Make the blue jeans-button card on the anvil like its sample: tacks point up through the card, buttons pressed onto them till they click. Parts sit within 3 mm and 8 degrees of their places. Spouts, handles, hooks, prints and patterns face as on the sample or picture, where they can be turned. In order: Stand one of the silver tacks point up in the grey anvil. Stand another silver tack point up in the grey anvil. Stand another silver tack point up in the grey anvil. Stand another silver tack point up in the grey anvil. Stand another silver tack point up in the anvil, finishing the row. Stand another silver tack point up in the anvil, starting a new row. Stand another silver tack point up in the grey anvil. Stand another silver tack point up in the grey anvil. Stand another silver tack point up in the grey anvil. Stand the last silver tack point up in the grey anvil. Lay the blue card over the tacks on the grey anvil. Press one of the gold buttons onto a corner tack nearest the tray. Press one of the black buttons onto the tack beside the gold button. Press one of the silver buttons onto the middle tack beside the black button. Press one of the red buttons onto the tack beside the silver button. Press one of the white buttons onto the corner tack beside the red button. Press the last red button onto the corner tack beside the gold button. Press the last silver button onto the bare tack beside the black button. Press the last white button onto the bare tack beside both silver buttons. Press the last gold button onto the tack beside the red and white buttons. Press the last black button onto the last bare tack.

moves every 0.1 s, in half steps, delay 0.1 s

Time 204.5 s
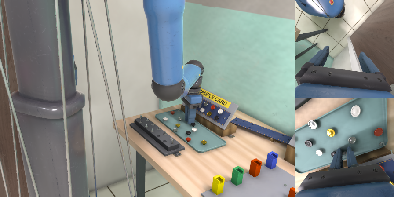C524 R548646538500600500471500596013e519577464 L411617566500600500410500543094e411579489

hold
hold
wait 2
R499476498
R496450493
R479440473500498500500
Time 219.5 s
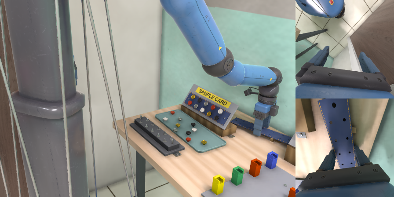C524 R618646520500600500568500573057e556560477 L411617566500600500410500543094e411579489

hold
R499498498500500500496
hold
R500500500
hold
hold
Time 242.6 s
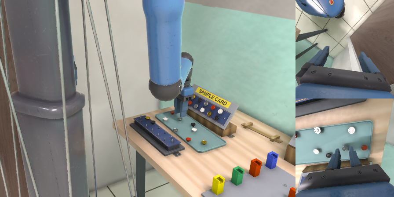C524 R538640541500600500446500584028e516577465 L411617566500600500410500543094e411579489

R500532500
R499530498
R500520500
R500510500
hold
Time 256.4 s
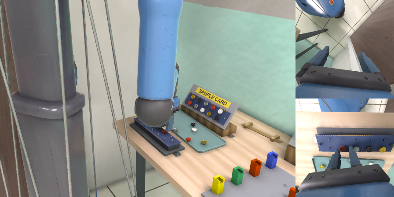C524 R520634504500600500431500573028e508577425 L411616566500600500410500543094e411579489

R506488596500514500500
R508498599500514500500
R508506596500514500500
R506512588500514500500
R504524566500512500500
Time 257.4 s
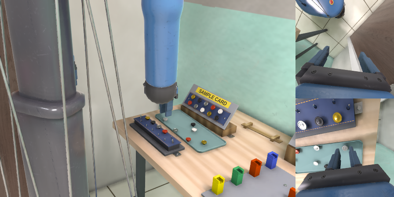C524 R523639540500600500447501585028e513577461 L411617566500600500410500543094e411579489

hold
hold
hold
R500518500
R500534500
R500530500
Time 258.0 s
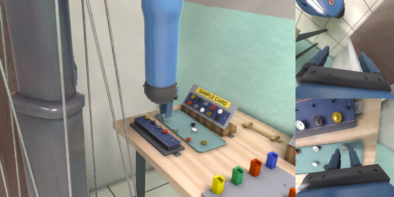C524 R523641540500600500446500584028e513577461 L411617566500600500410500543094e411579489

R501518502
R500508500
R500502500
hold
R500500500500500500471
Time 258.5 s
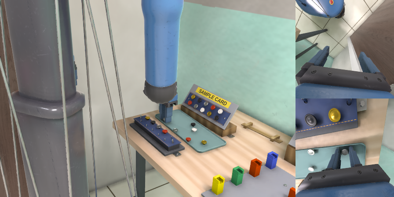C524 R523646541500600500446500584028e513577462 L411617566500600500410500543094e411579489

hold
hold
hold
hold
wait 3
R501474497
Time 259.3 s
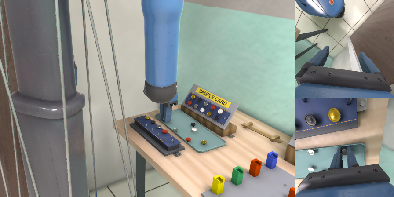C524 R523646541500600500447500584018e513577462 L411617566500600500410500543094e411579489

R499450491
R500440467
R504440439
R506458416
R506478404
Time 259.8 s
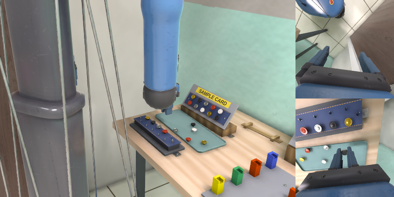C524 R523632531500600500446500584018e512578454 L411617566500600500410500543094e411579489

R506492400
R506498400
R507502401
R505506407
R505512421
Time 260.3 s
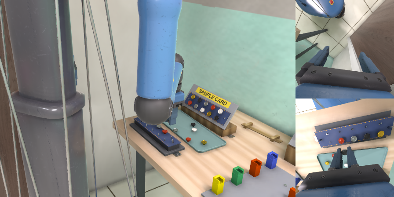C524 R525631504500600500446500584018e507577428 L411617566500600500410500543094e411579489

R503516441
R502518466
R501518487
hold
R500504500
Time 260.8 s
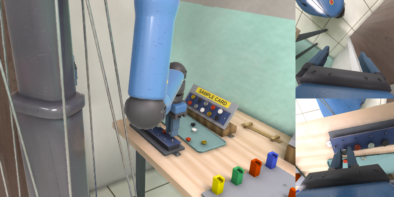C524 R526635493500600500446500584018e502574417 L411617566500600500410500543094e411579489

hold
hold
R499504498
R499510498
R500518500
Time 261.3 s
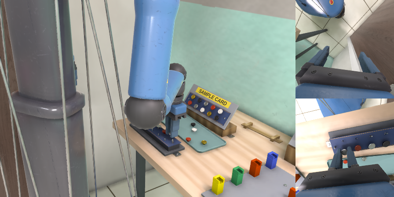C524 R526636493500600500446500584018e502574416 L411617566500600500410500543094e411579489

R500520500
R500520500
R499520498
R499520498
hold
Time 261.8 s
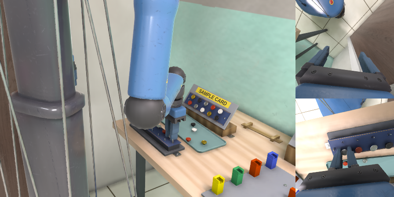C524 R526639493501600500447500585019e502574417 L410617566501600500410500543094e411579489

hold
hold
hold
hold
R501506497
R500498500499500503510
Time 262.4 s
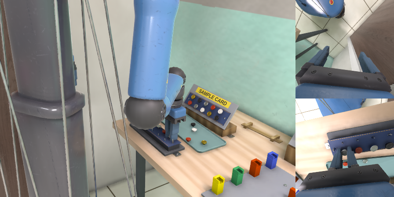C524 R526639493501600500446500584018e502574417 L411617566500600500410500543094e411579489

R500496500
R500496500
hold
R502494499
R509474504
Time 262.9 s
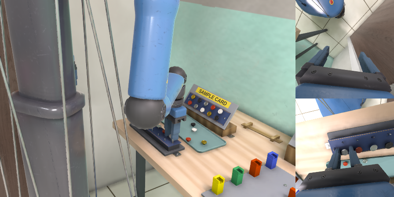C524 R526639493500600500447500584028e502574417 L411616566500600500410500543094e411579489

R522458512
R551466525
R575488533
R568516530
R546536521499500498500
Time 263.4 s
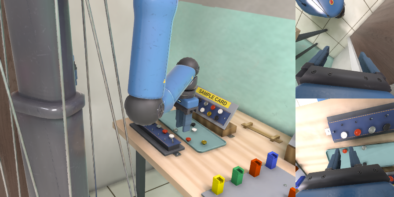C524 R538633498499600500447499585028e501576426 L411617566500600500410500543094e411579489

R522536510
R507524503
R499512498
hold
hold
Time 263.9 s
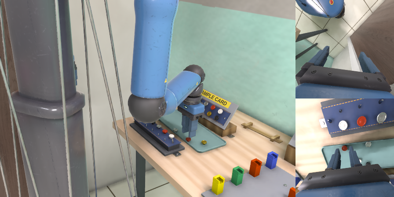C524 R542639500500600500446500584028e503578431 L411616566500600500410500543094e411579489

hold
hold
R500516500
R502530499
R502526499
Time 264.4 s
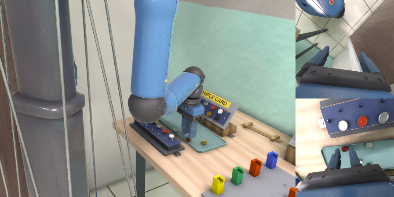C524 R542642500500600500446500584028e503577431 L411617566500600500410500543094e411579489

R500516500
R500508500
R500502500
hold
R499500498500500500471
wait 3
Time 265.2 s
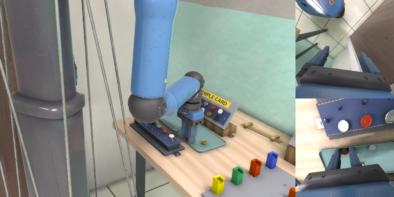C524 R543645500500600500447500584028e503578431 L411617566500600500410500543094e411579489

hold
hold
hold
hold
R497474502
R490448506
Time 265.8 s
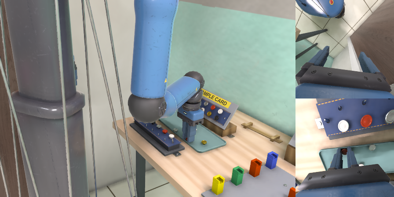C524 R543645500500600500447500584018e503578431 L411617566500600500410500543094e411579489

R467438518
R440444533
R421462543
R411480546
R409490550
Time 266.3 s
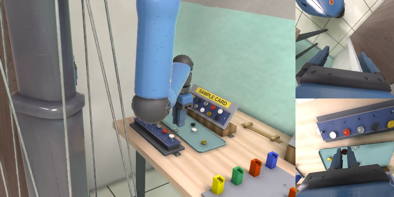C524 R528631508501600500446501584018e508578431 L411617566500600500410500543094e411579489

R407496551
R409500550
R411504546
R426510539
R442516532
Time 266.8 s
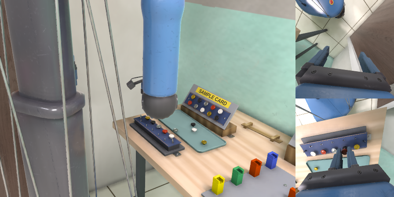C524 R505630520501600500446501584018e511579441 L411617566500600500410500543094e411579489

R465518520
R486518508
R497512499
hold
R500500500
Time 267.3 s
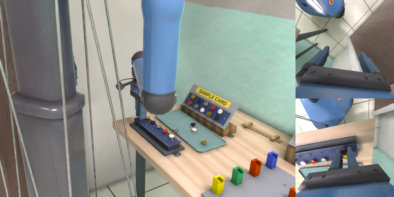C524 R497635524500600500447500584018e511579446 L411617566500600500410500543094e411579489

hold
hold
R500506500
R500512500
R502516499
R502520499
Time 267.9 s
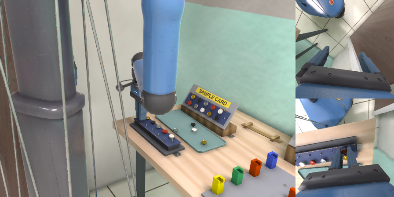C524 R497636524500600500447500584018e511579446 L411617566500600500410500543094e411579489

R500520500
R501518497
R501520497
hold
hold
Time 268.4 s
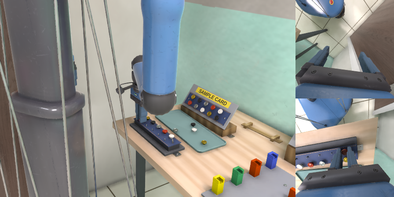C524 R497639524500600501447500585019e511579446 L411616566500600500410500543094e411579489

hold
R500506500
R500496500500500500510
R500494500
hold
hold
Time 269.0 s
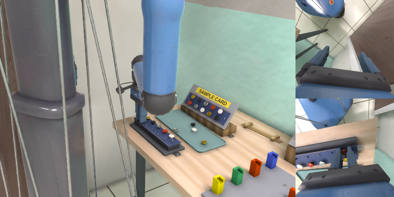C524 R497638524500600500447500584018e511579445 L411617566500600500410500543094e411579489

hold
hold
R502496499
R509482499
R521466496
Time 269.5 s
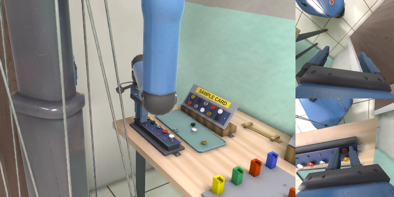C524 R497638524500600500447500585028e511579445 L411617566500600500410500543094e411579489

R547466489
R575476484
R587490481
R592500480
R588510483
